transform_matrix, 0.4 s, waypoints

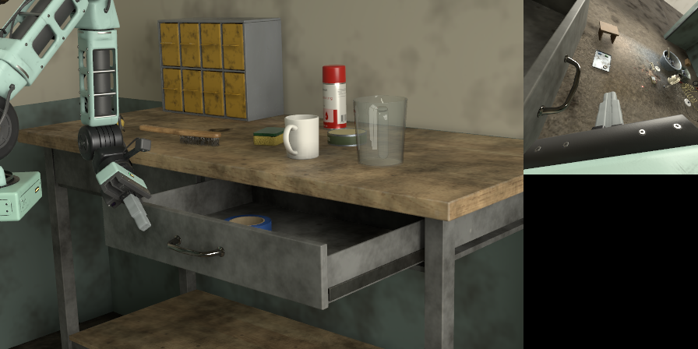R 487 8 116, 43 -67 -61, -41 -74 53, 0. Camera 698 -1617 558, 1 98 -21, 100 -2 -4
matrix: 0.806 -0.410 0.426 0.487 -0.026 -0.745 -0.667 0.008 0.591 0.526 -0.612 0.116; gripper: 0.000

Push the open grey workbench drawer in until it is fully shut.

matrix: 0.877 -0.059 0.477 0.433 0.113 -0.939 -0.325 0.105 0.467 0.339 -0.817 0.072
